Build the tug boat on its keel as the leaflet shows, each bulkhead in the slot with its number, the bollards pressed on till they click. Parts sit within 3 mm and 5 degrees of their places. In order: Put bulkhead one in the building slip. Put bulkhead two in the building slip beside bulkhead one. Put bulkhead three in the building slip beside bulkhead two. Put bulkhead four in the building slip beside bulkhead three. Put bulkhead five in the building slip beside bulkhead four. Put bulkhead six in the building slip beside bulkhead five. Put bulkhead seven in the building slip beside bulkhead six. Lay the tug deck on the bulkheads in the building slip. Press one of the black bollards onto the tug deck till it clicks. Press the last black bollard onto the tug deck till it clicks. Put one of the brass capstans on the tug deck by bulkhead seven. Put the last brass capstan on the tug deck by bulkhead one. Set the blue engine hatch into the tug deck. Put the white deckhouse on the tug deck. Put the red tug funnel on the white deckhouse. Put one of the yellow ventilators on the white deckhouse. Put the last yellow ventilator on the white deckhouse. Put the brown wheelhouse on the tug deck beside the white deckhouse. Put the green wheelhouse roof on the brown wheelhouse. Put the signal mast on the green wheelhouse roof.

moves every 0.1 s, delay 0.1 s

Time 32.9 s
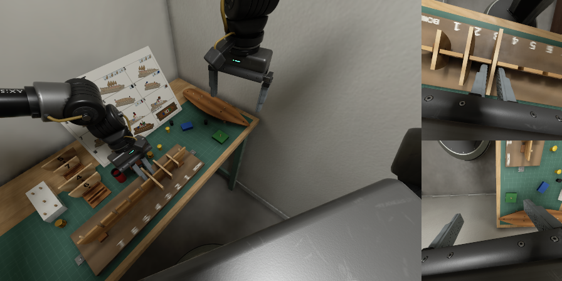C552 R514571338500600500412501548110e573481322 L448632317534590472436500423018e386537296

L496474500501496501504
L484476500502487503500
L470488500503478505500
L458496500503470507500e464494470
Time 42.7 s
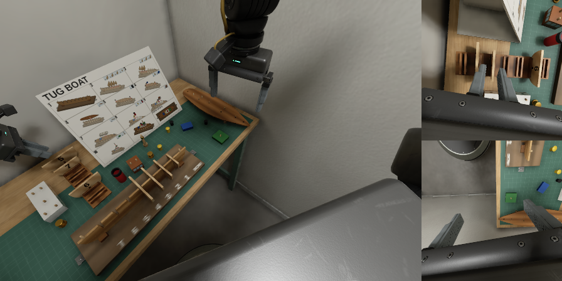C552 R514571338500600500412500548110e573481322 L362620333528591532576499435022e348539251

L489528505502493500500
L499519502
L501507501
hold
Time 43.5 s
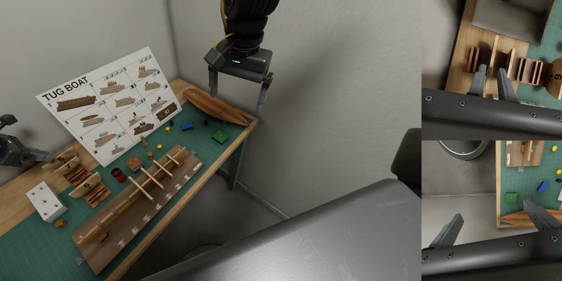C552 R514571338501600500412501548110e573481322 L359628335526590535580500440022e347543251

L500511500
L500516500
L500518500
L500515500
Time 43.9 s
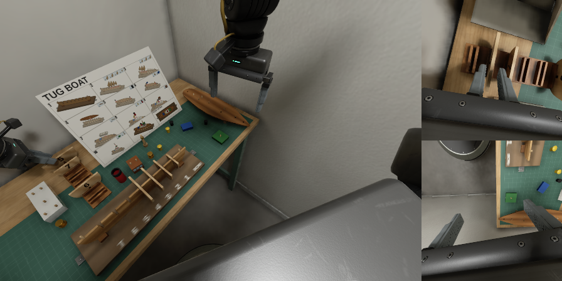C552 R514571338501600500412501548110e573481322 L358634335526590535580500440022e348547253

L500510500
hold
hold
L500500499500499500478
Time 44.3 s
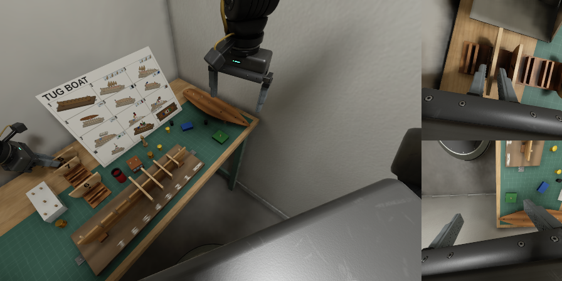C552 R514571338500600500412501548110e573481322 L358637335526590535580500440022e348548253

hold
hold
hold
hold
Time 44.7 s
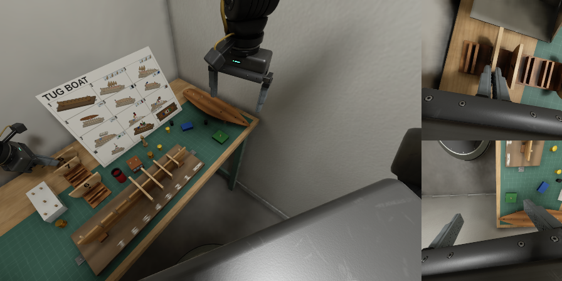C552 R514571338501600500412501548110e573481322 L358637335526590535580500440005e348548253

hold
L501484500
L501468500
L502455499500501500500
L506452496500504500500
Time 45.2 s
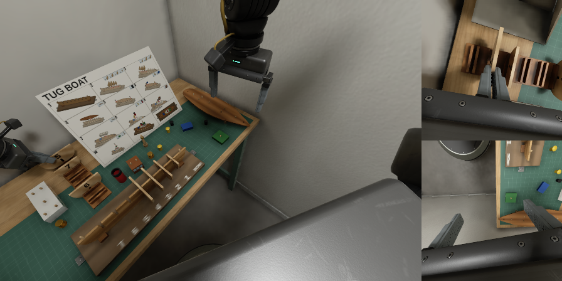C552 R514571338501600500412501548110e573481322 L359628334526590535580500440005e347543250

L519455492500511500500
L534465486499520500500
L549480480499529500500e503482501
L559493475499535499500e505487507
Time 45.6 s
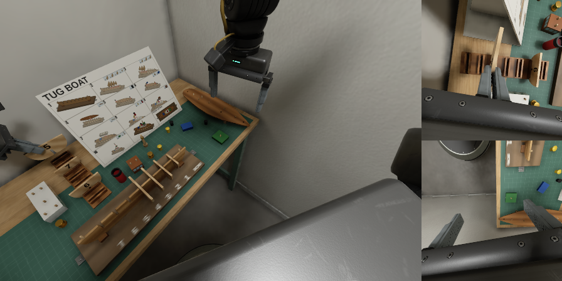C552 R514571338501600500412501548110e573481322 L369611330532590529566501425005e347534248

L563501472499538499500e507491513
L564503471500539499500e509491517
L564504471500539500500e512491523
L564504471499540500500
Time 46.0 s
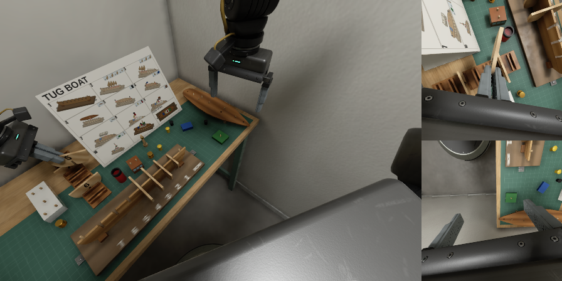C552 R514571338501600500412501548110e573481322 L395611318543590508517501402005e351529255

L563504471499539499500
L561504472499538499500
L558503473500537500500
L552505475500534500500
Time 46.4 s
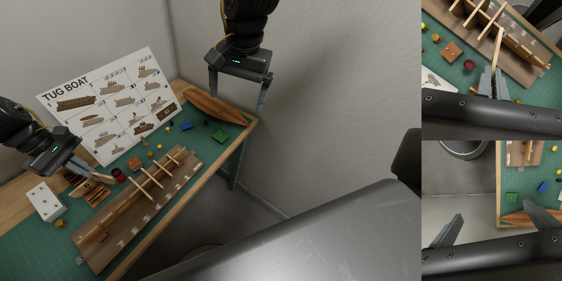C552 R514571338501600500412501548110e573481322 L420613306540590484462500408005e361526270

L536511483499523499500
L519516491499513499500
L507512496
hold
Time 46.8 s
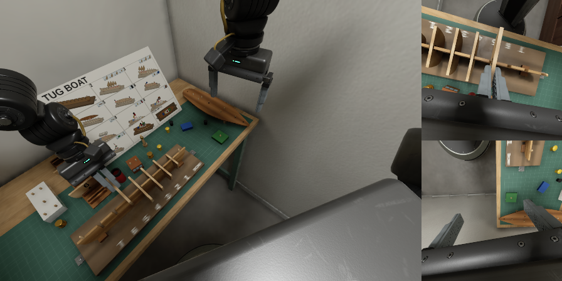C552 R514571338500600500412501548110e572481322 L433617300533590472436500423005e368528280

hold
hold
L501500500
hold
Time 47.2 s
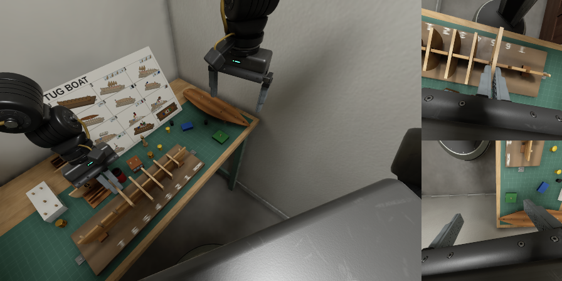C552 R514571338500600500412501548110e573481322 L434618300534590472436500423005e368528280

L500504500
L500509500
L500514500
L500516500
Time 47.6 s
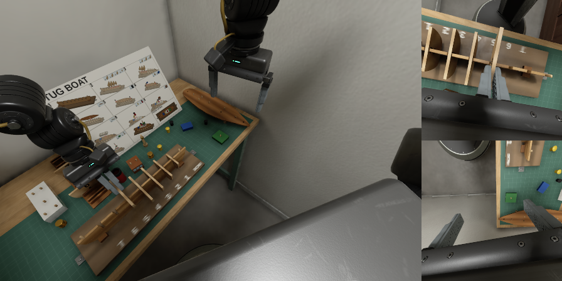C552 R514571338501600500412501548110e573481322 L434620300534590472436500423005e368531281

L500518500
L500518500e504509505
L500518500
L500517500
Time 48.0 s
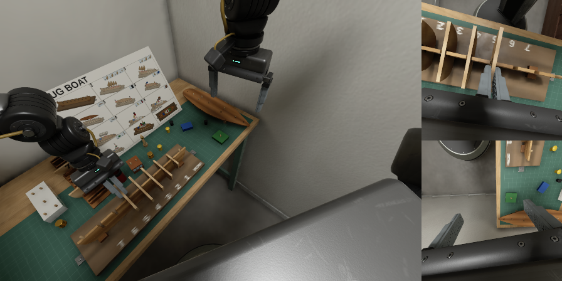C552 R514571338501600500412501548110e573481322 L434627300533590472436500423005e369535282

L501514499
hold
hold
hold
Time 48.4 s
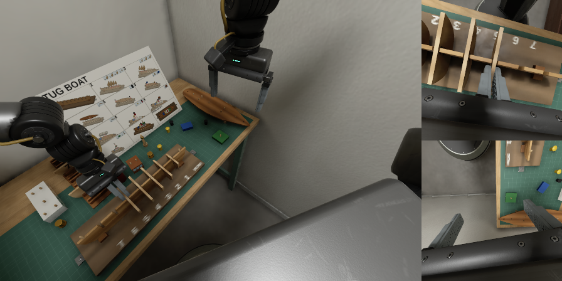C552 R514571338501600500412501548110e573481322 L434632300534590472436500423005e369537283

L501500499500500500513
hold
hold
hold
L500499500
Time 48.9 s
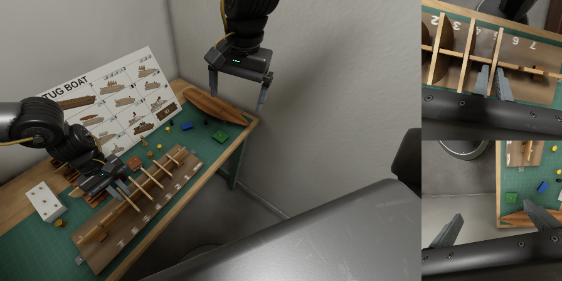C552 R514571338501600500412501548110e573481322 L434632300534590472436500423018e369537283

hold
hold
hold
L499486500500499500500
L498475500500496500504
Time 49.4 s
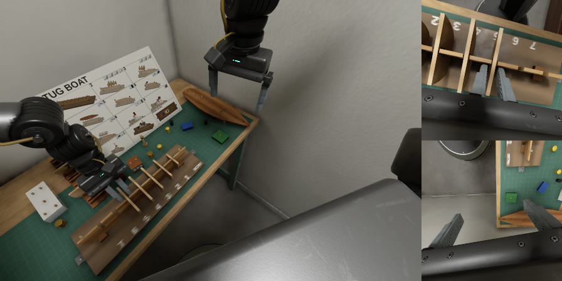C552 R514571338501600500412501548110e573481322 L434630300534590472437500423018e369536282

L491477501500487500500
L482486504500477500500
L474494506500470499500
L469499507500465499500
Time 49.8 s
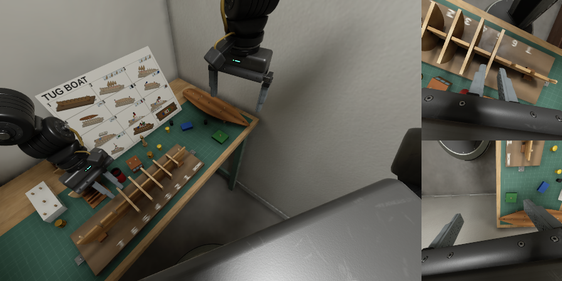C552 R514571338500600500412500548110e573481322 L427623301541590484462500407022e359534271

L467501507500463500500
L468500508500464500500e476506459
L468500508500464500500e481504461
L467500508500463500500
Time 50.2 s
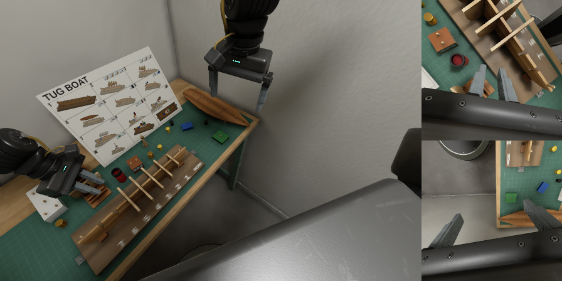C552 R514571338500600500412501548110e573481322 L413623305543590507515500401022e349537253

L466500508500463500500
L466500508500464500500
L467501507500465500500
L470503506500468501500
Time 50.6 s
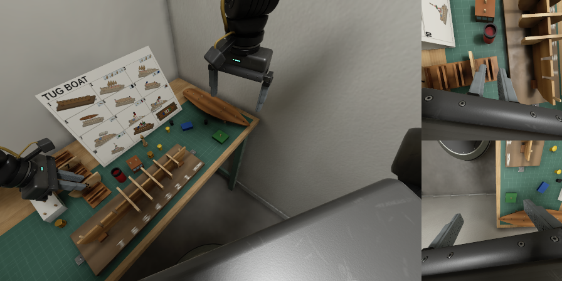C552 R514571338500600500412501548110e573481322 L399623308534590528564500423022e344540240

L479509504500477501500
L488514502500487500500
L494511501500494500500
L498505500
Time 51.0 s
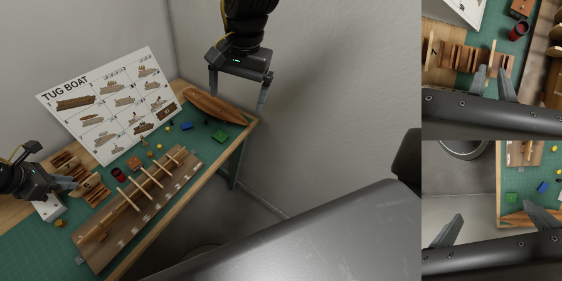C552 R514571338500600500412501548110e573480322 L392627309526590535580500440022e343543236

hold
hold
hold
hold
L500505500e501499503
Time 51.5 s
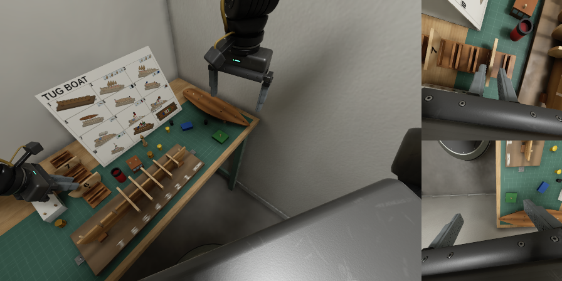C552 R514571338500600500412501548110e573481322 L392628309526590535580500440022e342544237

L500512500
L500518500
L500521499
L501517500
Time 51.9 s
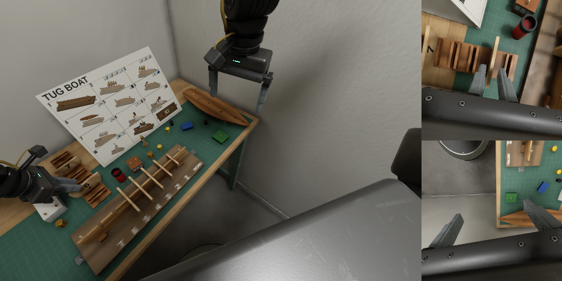C552 R514571338500600500412501548110e573481322 L392634309526590535580500440022e343547238

L500511500
hold
L500501500
hold
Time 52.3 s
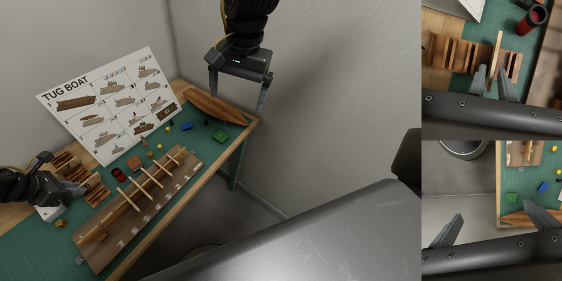C552 R514571338500600500412501548110e573481322 L392638309526590535580500440022e343548239

L500500500500500500478
hold
hold
hold
hold
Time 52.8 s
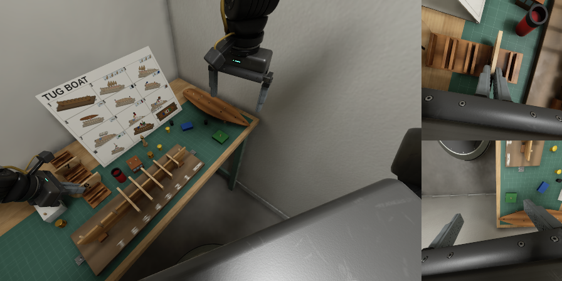C552 R514571338501600500412501548110e573481322 L392638309526590535580500440005e343548239

hold
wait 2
L501484500
L503469499500502500500
L509464495500511500500
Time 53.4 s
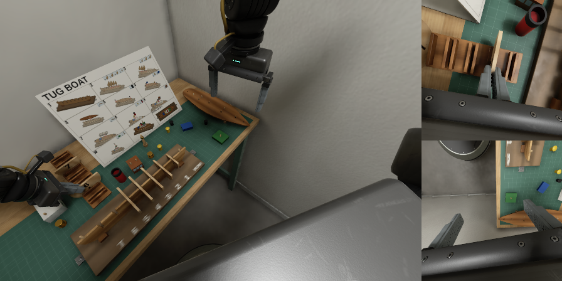C552 R514571338501600500412501548110e573481322 L393633309526590535580500440005e343545237

L518469492500521500500e501481501
L524478489500530500500e504483509
L528486487499536500500
L529491486499537500500
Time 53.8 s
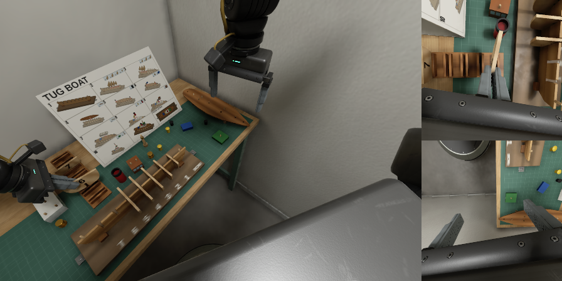C552 R514571338501600500412501548110e573481322 L400622306536590525555501417005e344538240

L529492486500537500500
L529492485500538500500
L529492485500539500500
L527492485499537500500e517485535
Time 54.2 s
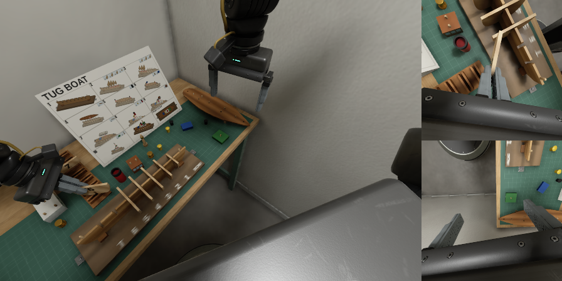C552 R514571338501600500412501548110e573480322 L413618299543590502502501400005e349534252

L526493485499537500500e521483537
L525494486499536500500e523483537
L523496488500532500500
L516504491500523500500
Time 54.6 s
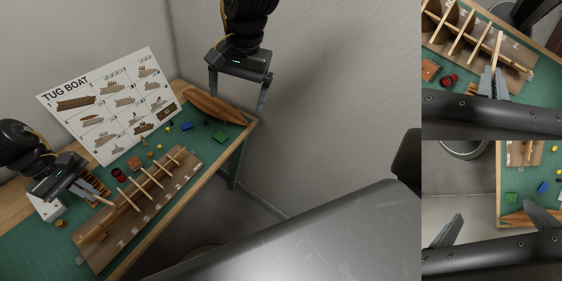C552 R514571338501600500412501548110e573481322 L423615293538590479451500413005e358528267

L508511494500513500500
L503510497499506499500
hold
hold
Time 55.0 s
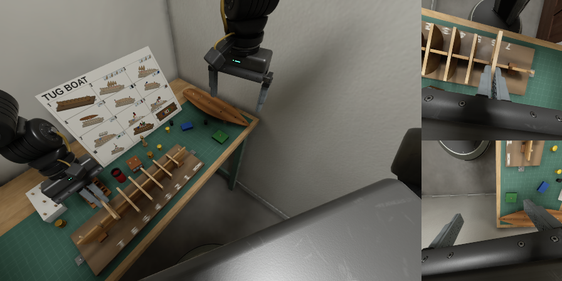C552 R514571338501600500412501548110e573481322 L427619291534590472436500423005e361529272

hold
hold
hold
L500505500
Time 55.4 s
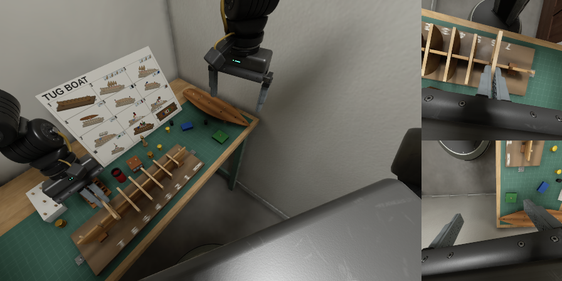C552 R514571338500600500412501548110e573481322 L427619291534590472436500423005e361529272

L500511500
L500515500
L500516500
L500517500
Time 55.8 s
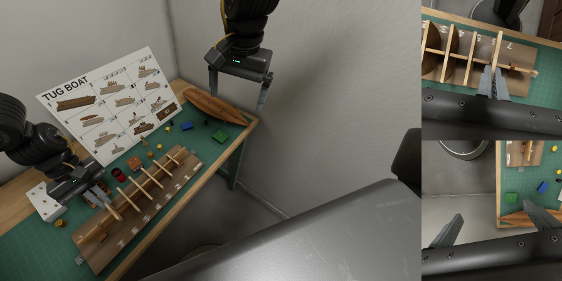C552 R514571338500600500412501548110e573481322 L427623291534590472436500423005e361533273

L500517500
L500516500
L500515500501500500500
L501510500
